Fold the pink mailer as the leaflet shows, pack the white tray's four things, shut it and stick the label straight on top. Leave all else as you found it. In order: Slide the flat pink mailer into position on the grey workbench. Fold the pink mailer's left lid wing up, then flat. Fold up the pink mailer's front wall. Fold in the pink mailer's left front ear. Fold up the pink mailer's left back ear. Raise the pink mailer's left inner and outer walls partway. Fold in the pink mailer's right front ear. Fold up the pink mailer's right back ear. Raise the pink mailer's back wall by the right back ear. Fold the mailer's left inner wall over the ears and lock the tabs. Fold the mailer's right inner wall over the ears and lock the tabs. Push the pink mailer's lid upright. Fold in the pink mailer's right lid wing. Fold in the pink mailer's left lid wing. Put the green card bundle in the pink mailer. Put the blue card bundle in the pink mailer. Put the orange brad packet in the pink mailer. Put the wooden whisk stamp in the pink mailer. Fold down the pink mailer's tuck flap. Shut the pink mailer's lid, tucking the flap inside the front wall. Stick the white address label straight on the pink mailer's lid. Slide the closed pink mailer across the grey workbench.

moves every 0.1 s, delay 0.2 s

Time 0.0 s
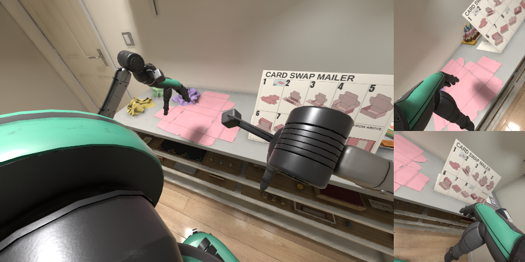C544 R540578294499600499570501571096t515488623i521606624m504606625r487607622l472604602e594550233 L471574366500600499430500428096t515512623i521394624m504394625r487393622l472396602e409576301 E545538

hold
B500502501
B499506502
B498512504
B498519506
B497526509
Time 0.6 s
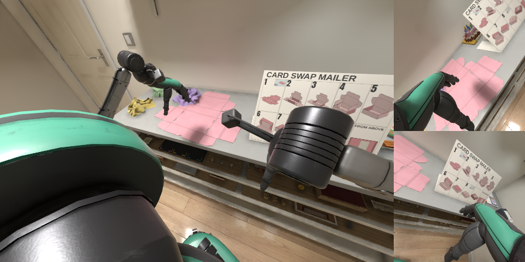C544 R540578294499600500570501571096t515488623i521606624m504606625r487607622l472604602e593550234 L471573366500600499430500428096t515512623i521394624m504394625r487393622l472396602e409576301 E545538

B496531511
B495536513
B495541514
B494545515
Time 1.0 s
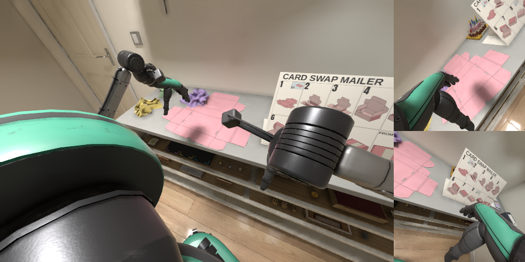C544 R540578294499600499570501571096t515488623i521606624m504606625r487607622l472604602e594550233 L471574366500600499430500428096t515512623i521394624m504394625r487393622l472396602e409576301 E545538

B493548517
B493551518
B493554519
B493555519
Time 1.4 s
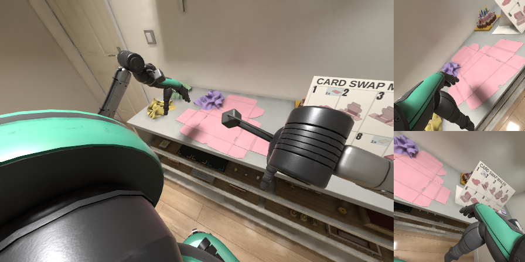C544 R540578294499600499570501571096t515488623i521606624m504606625r487607622l472604602e594550233 L471574366500600499430500428096t515512623i521394624m504394625r487393622l472396602e409576301 E545538

B492555519
B492554519
L500499499 B493553518
B493551518
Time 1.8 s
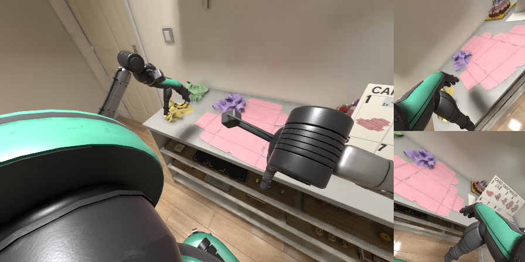C544 R540578294499600499570501571096t515488623i521606624m504606625r487607622l472604602e594550233 L472574366500600499430500428096t515512623i521394624m504394625r487393622l472396602e409576301 E545538

B493549517
B494545516
B495540514
B496535512
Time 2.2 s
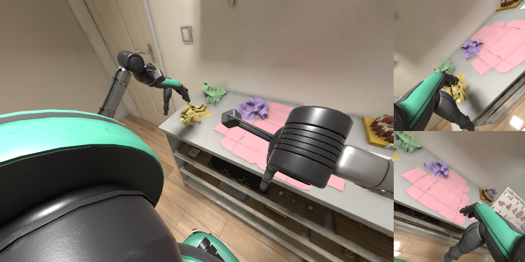C544 R540578294499600499570501571096t515488623i521606624m504606625r487607622l472604602e594550233 L472574366501600499430500428096t515512623i521394624m504394625r487393622l472396602e410576301 E545538

B496530510
B497525509
B497519507
B499512504
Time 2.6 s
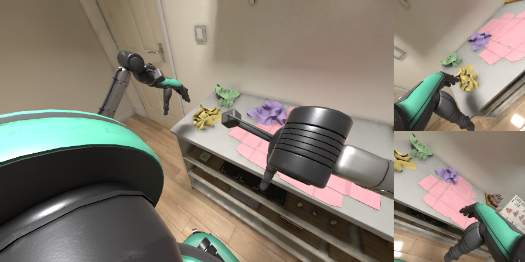C544 R540578294499600499570501571096t515488623i521606624m504606625r487607622l472604602e594550233 L472574366501600499430500428096t515512623i521394624m504394625r487393622l472396602e409576301 E545538

hold
hold
hold
hold
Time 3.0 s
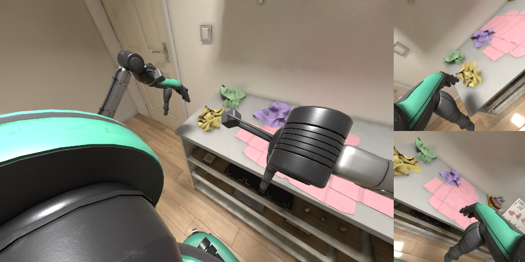C544 R540578294499600499570501571096t515488623i521606624m504606625r487607622l472604602e594550233 L471574366501600499430500428096t515512623i521394624m504394625r487393622l472396602e409576301 E545538

hold
hold
hold
hold
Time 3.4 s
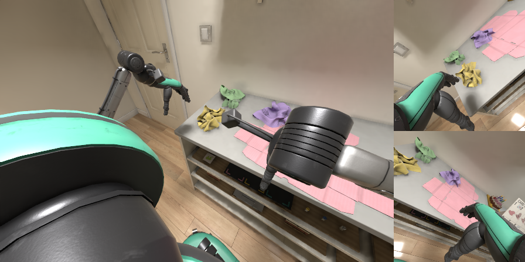C544 R540578294499600499570501571096t515488623i521606624m504606625r487607622l472604602e594550233 L472574366500600499430500428096t515512623i521394624m504394625r487393622l472396602e410576301 E545538

hold
hold
hold
hold
R500501500500501501500
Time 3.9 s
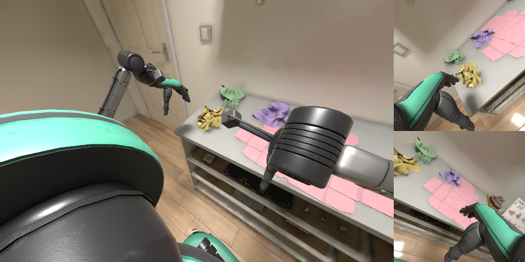C544 R540578294499600499570501571096t515488623i521606624m504606625r487607622l472604602e594550233 L472574366500600499430500428096t515512623i521394624m504394625r487393622l472396602e409576301 E545538

R499502499499501503500
R497504499498502505500e500501499
R496506498496504507500e501501499
R495508498495506509500e500502499
R494510497494507512500e501505498
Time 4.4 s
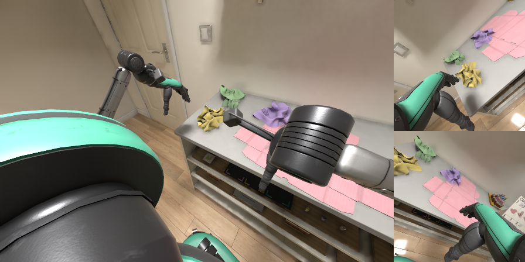C544 R539579293494600497572506570096t515488623i521606624m504606625r487607622l472604602e594551233 L472574366500600499430500428096t515512623i521394624m504394625r487393622l472396602e409576301 E545538

R493510497494508514500e501505497
R491511496492510516500e501507496
R490510495491512518500e500506496
R487509494489514520500e501507495
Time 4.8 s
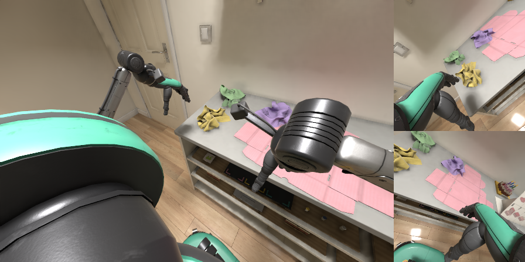C544 R535583292476597490576525560096t515488623i521606624m504606625r487607622l472604602e594553232 L471574366500600499430500428096t515512623i521394624m504394625r487393622l472396602e409576301 E545538

R486508494488516522500e501508495
R484506495486519523500e501508495
R483503495484521525500e501510494
R482498495482522527500e500510494
